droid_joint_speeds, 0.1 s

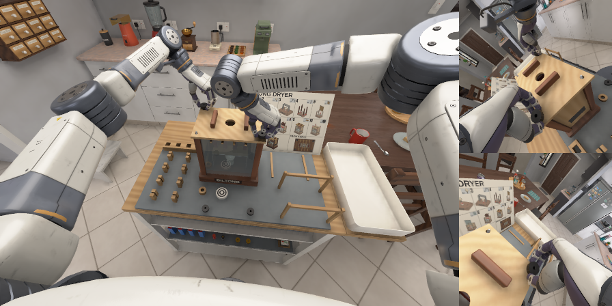R joints 109 6 -111 85 94 -107 152, 539 -51 313, 0 0 -100, 17 -99 0, 19, tips 15 30 124, 24 65 125, 6 64 125, -10 43 56, -22 42 51. L joints 87 20 -74 36 113 -93 -83, 675 166 311, 0 0 -100, 18 98 0, 19, tips 14 -29 124, 23 -64 125, 5 -63 125, -10 -43 56, -22 -42 51. Torso joints 864. Base. Head 6 50. Camera 127 9 692, 64 7 -76, 11 -99 0

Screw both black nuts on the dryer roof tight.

[0.00, 0.00, 0.00, 0.00, 0.00, 0.00, 0.00, 0.95, 0.000, 0.000, 0.000, 0.000, 0.000, 0.000, 0.000, 0.000, 0.000, 0.000, 0.000, 0.000, 0.000, 0.000, 0.000, 0.01, -0.02, 0.00, -0.03, 0.00, -0.01, 0.00, 0.96, 0.006, -0.007, -0.009, 0.000, 0.000, 0.000, 0.000, 0.000, 0.000, 0.000, 0.000, 0.000, 0.000, 0.000, 0.000, 0.000, 0.000, 0.000, 0.00, 0.00, 0.00]
